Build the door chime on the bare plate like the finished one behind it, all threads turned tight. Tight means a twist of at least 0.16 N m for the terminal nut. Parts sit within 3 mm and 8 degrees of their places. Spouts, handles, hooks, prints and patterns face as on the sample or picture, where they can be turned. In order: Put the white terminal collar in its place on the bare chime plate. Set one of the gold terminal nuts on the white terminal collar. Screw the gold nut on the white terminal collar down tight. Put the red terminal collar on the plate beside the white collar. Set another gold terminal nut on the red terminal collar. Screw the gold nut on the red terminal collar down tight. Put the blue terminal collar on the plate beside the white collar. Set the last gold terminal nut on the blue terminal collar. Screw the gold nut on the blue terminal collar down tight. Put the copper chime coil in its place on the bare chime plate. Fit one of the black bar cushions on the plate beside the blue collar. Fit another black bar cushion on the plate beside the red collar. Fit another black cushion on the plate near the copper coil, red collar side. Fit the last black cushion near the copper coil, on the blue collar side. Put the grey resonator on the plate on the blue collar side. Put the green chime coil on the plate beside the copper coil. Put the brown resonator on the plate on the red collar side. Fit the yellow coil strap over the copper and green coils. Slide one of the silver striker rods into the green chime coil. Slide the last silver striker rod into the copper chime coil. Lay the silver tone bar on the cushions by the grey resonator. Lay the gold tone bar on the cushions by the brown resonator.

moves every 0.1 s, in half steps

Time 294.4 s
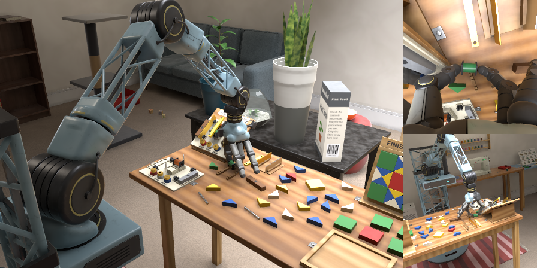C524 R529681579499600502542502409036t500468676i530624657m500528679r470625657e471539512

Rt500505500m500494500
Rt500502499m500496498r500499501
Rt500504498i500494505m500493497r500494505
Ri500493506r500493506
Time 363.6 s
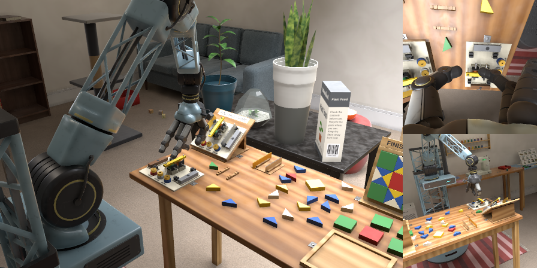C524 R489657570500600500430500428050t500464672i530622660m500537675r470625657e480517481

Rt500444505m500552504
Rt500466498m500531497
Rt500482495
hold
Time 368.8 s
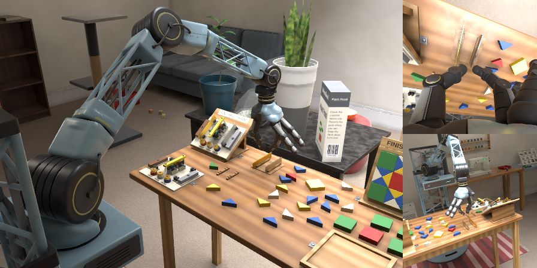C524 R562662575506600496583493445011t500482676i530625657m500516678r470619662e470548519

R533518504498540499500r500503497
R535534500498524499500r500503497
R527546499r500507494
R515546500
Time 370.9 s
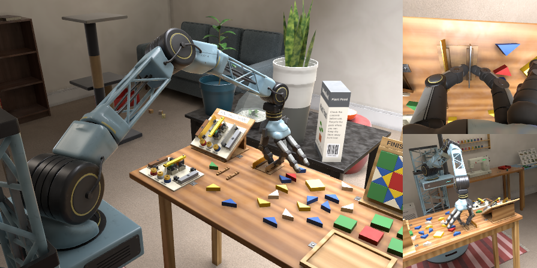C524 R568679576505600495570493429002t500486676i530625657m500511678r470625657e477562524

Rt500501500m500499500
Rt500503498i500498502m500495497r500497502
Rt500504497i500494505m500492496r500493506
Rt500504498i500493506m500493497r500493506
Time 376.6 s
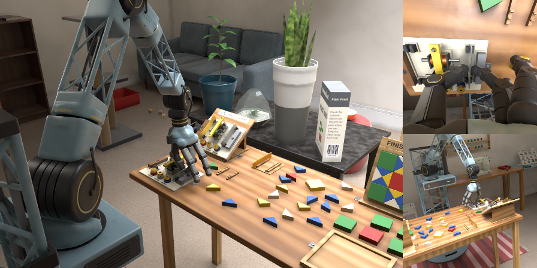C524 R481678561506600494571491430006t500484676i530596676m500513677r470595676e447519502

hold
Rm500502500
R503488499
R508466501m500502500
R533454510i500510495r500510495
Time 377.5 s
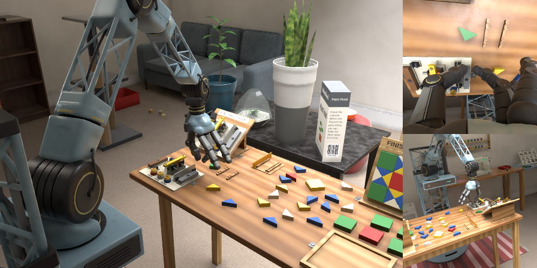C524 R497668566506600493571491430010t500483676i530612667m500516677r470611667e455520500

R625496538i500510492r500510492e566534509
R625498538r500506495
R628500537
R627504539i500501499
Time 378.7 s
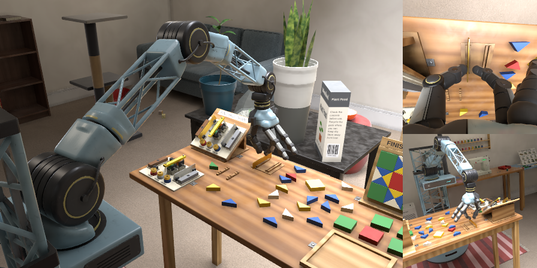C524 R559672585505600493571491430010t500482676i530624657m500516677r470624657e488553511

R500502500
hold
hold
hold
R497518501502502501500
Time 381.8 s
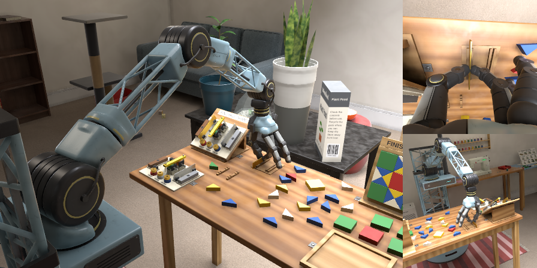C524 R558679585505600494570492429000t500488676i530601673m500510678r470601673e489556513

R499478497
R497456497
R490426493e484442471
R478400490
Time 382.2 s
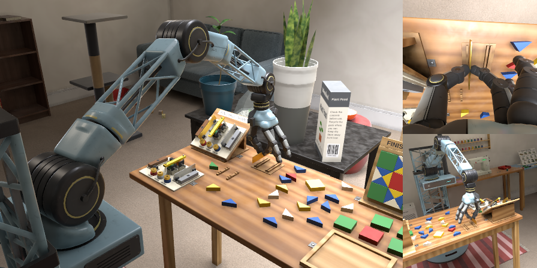C524 R558672585506600494570492429000t500488676i530600673m500510678r470600673e487550510

R464404488500488500500
R449428493500468500500
R436462496500446500500
R433482499500430500500
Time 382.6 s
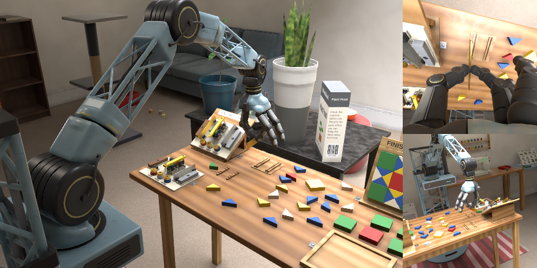C524 R550656583507600496579492440000t500488676i530600673m500510678r470600673e481536504

R428490499498422499500
R422496498497422501500
R418496499499422502500
R416496498499420502500
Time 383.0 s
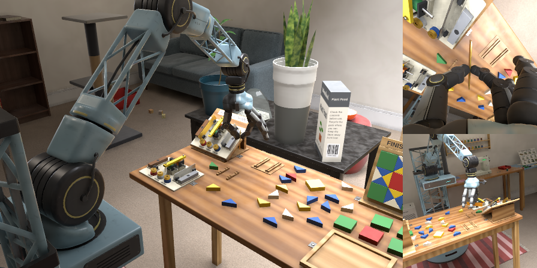C524 R533654583508600500600492495000t500488676i530600673m500510678r470600673e476528498

R416496498500420500500
R411498498500420500500e490462458
R413500499500422500500
R416502498500422500500
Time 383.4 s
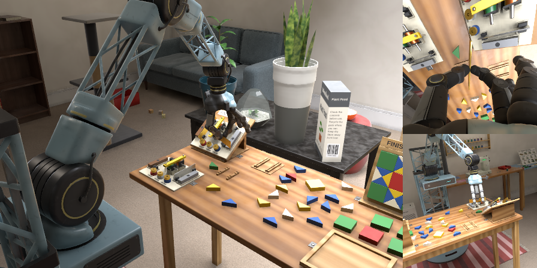C524 R516653583508600504587491549000t500488676i530600673m500510678r470600673e474521491

R415508500499420502500
R415512500499420502500
R416518498499422502500
R415524500500422500500
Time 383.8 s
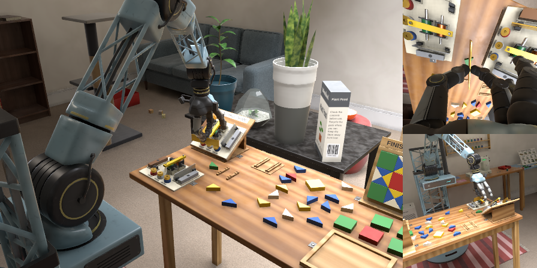C524 R499655582504600507547492588000t500488676i530600673m500510678r470600673e474518487

R415526500500420500500
R416526498500420500500
R415526500500420500500e517504492
R415526500500422500500
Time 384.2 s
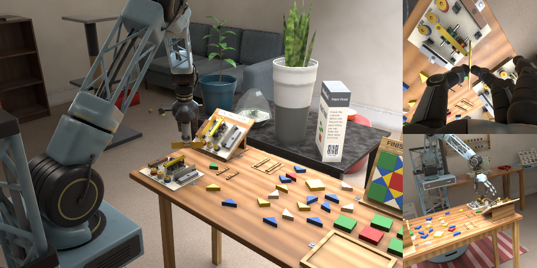C524 R481659582500600508493492599000t500488676i530600673m500510678r470600673e476519487

R424526499499422502500
R433522499499422502500
R441524500500428500500
R441528500500442500500
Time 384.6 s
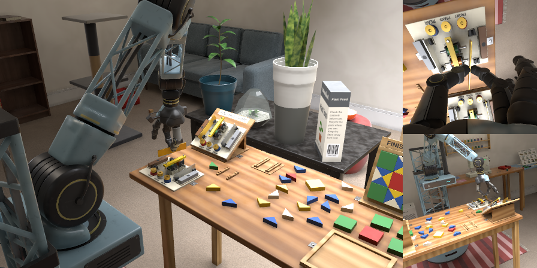C524 R467664582496600507443492582000t500488676i530600673m500510678r470600673e481523489

R449536502500462500500
R469544502
R487540499500496500500
R496524500
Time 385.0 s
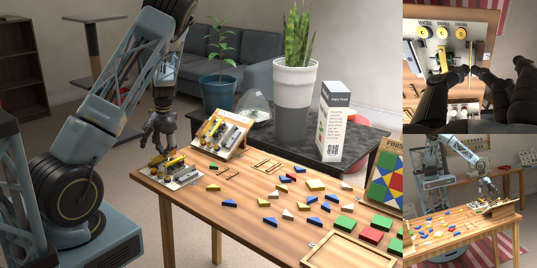C524 R460672582495600506430492571000t500488676i530600673m500510678r470600673e481528494

hold
hold
hold
R499504497501500503500t500506498i500501500m500491496r500501500
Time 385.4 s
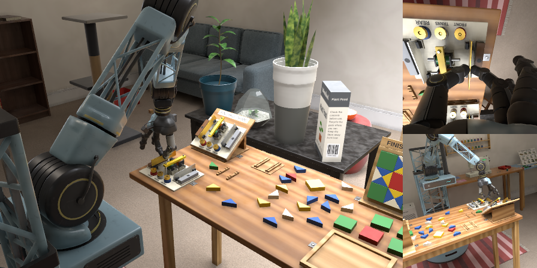C524 R459672583495600506430492571000t500488676i530600673m500510678r470600673e481528494

R500508496501498503500t500510496m500484493
R500510496501498503500t500514494i500499501m500479490r500499501
R498512499i500496502r500496502
R497514501i500495502m500479490r500495502
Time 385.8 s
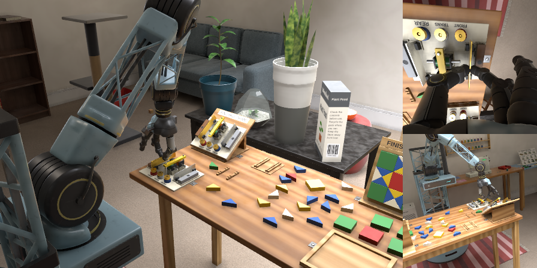C524 R459674582493600507429491570000t500489676i530599674m500510678r470599674e483529494

R500516500i500495502
R500518500r500497501
R501518498
hold
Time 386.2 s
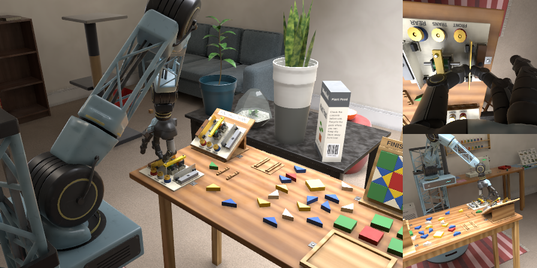C524 R459677582493600507429491570000t500489676i530595676m500510678r470595676e483530496

hold
R500506500
hold
hold
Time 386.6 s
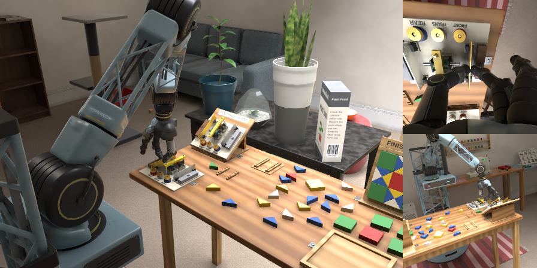C524 R459677582493600507429491570000t500489676i530595676m500510677r470595676e483530496

R503504499t500507497m500489495
Rt500500501m500499500
Rt500499500m500501500
hold
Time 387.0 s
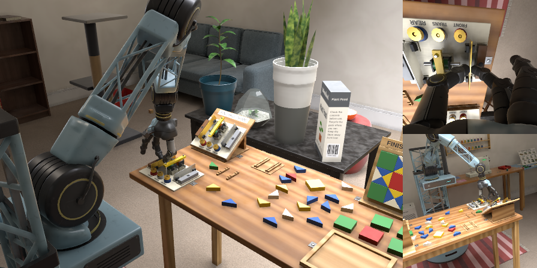C524 R459677582493600507429491570000t500488676i530595676m500512678r470595676e483530496

R500504500t500499499m500500499
Rt500499499m500500499
Rt500494500i500502499m500504500r500502499
Rt500493500i500514492m500505500r500514493
Rt500495500i500520488r500520489
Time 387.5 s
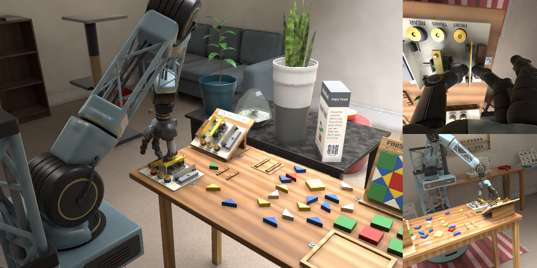C524 R459677582493600507429491570008t500484676i530599674m500515678r470599674e483530496

Rt500498500i500518489m500501500r500516490
Ri500512492r500515489
Ri500508494r500511491
Ri500507495
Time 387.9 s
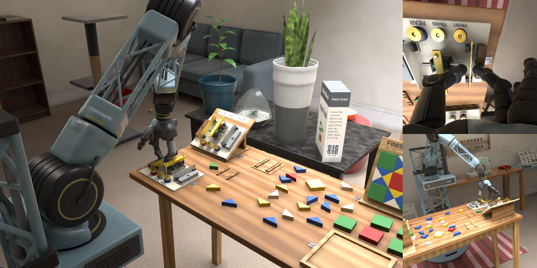C524 R459677582493600507429491570011t500482676i530618662m500516678r470620661e483530496

Ri500506495r500504497
Rr500502498
R500498500
R500482500i500501499
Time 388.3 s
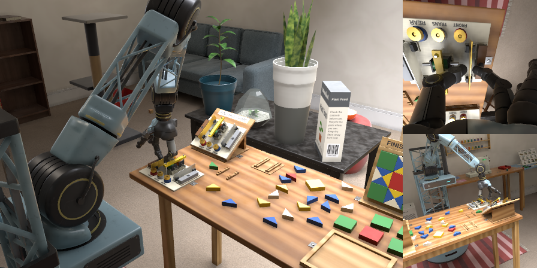C524 R459677582493600507429491570011t500482676i530624657m500516678r470624657e483530496

R501462498t500497500m500503500e500472470
R507438490498500499500t500494500m500506500r500501500e496458455
R512422479497500497500t500491500m500509500e490448443
R520412465495500496500t500489500m500511500e481440433
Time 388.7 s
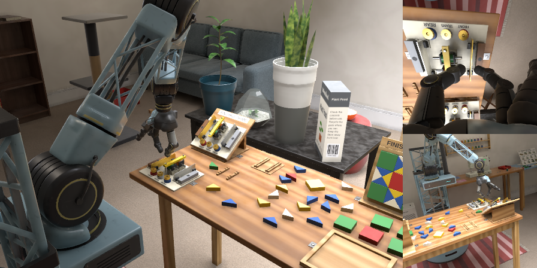C524 R461666580494600506429492570021t500477676i530624657m500521678r470626656e482524489

R524412456493500495500t500488500m500511500e477438429
R526420455492500494500t500488500m500512500e473442431
R523430458492500494500t500488500m500512500e474450440
R516448468493500495500t500488500m500512500e477462453
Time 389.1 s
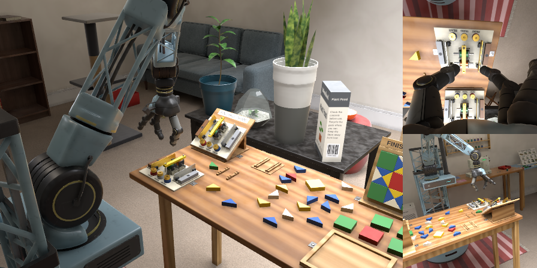C524 R465651572498600503429497570045t500465676i530624657m500533678r470625657e478514477

R514464478t500488500m500511500e483472464
R507484488496500498500t500488500m500511500e490484478
Rt500487500m500512500
R500502500t500489500m500510500
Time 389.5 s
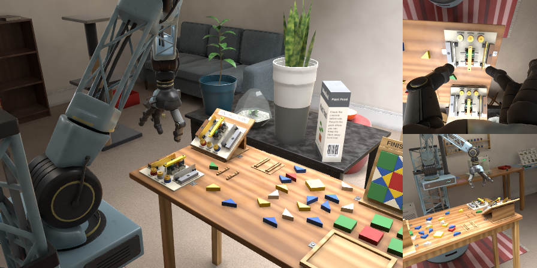C524 R467644568500600500429500570072t500452676i530624657m500547678r470625657e476511473

hold
hold
hold
hold
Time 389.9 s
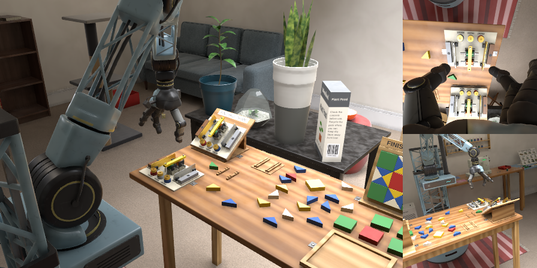C524 R467644568500600500429500570088t500443676i530624657m500555678r470625657e476511474

hold
hold
hold
hold
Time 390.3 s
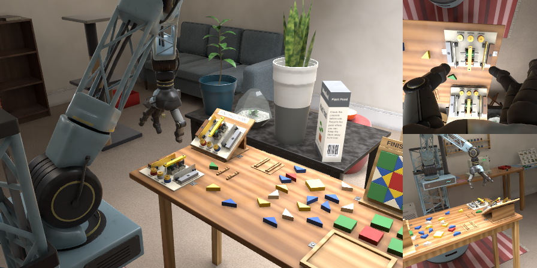C524 R467644568500600500429500570089t500443676i530624657m500555678r470625657e476511474

hold
hold
hold
hold
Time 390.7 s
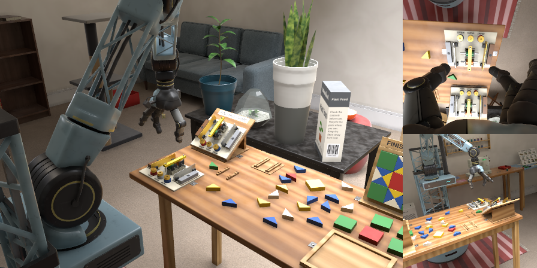C524 R467644568500600500429500570089t500443676i530624657m500555678r470625657e476511474

done
